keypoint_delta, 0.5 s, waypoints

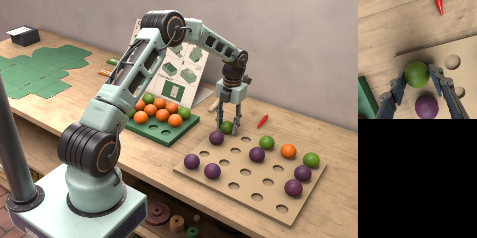R 185 796 1128, -1 100 1, 82 1 -58, 51. Base. Camera 842, 0 56 83, 100 0 0

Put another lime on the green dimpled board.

R477445499504500496498500503
